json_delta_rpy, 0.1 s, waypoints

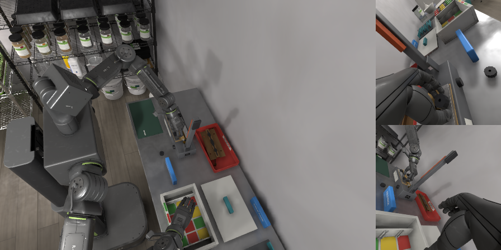R 364 -339 1042, 31 33 -89, 61 65 45, 81, tips 13 -11 103, 18 89 104, 3 89 105, -11 90 102, -24 88 86. L 487 92 934, 1 2 -100, -33 94 1, 29, tips 14 -19 104, 20 -60 105, 5 -60 105, -9 -34 51, -18 -34 45. Base. Camera 233 -575 1978, 26 54 -80, 93 -35 7

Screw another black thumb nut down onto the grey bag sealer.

{"right": {"position": {"x": 0.7, "y": -1.1, "z": -0.6}, "thumb": {"thumb_x": 0.1, "thumb_y": 0.4, "thumb_z": 0.4}, "index": {"index_x": 0.0, "index_y": 0.1, "index_z": 0.0}, "middle": {"middle_x": 0.0, "middle_y": 0.2, "middle_z": 0.0}, "ring": {"ring_x": 0.0, "ring_y": 0.2, "ring_z": -0.1}, "little": {"little_x": 0.1, "little_y": 0.2, "little_z": 0.1}}, "left": {"position": {"x": -2.7, "y": -2.6, "z": 0.4}, "rotation": {"roll": -0.6, "pitch": 0.9, "yaw": 17.5}, "grip": 0.36, "thumb": {"thumb_x": -0.1, "thumb_y": -0.2, "thumb_z": 0.0}, "index": {"index_x": 0.0, "index_y": -1.1, "index_z": 0.0}, "middle": {"middle_x": 0.0, "middle_y": -0.7, "middle_z": 0.0}, "ring": {"ring_x": -0.1, "ring_y": 0.1, "ring_z": 1.1}, "little": {"little_x": 1.0, "little_y": 2.0, "little_z": 3.0}}, "base": {"forward": 0.5, "left": -0.4, "turn_left": 0.1}}
